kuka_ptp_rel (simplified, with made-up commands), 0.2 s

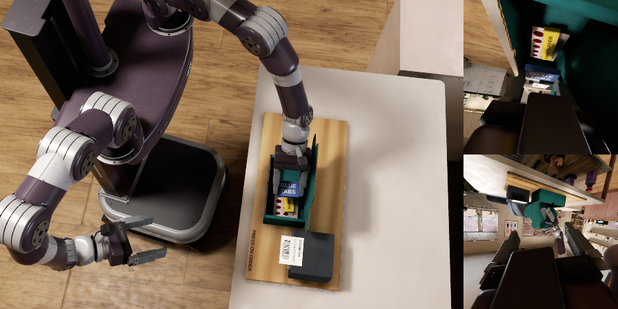R joints 96 56 13 119 -128 -63 156, 202 -359 194, 76 54 -37, -64 71 -28, 94. L joints -22 58 18 82 96 32 34, 488 -109 110, 13 -62 -77, 98 22 -1, 59. Torso joints 754. Base. Camera 486 -623 1521, -12 37 -92, 95 30 0

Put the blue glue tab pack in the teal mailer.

L: PTP_REL {A1 0.05, A2 3.57, A3 0.26, A4 -3.28, A5 1.16, A6 -0.14, A7 -0.88}
L: GRIP(57.1)
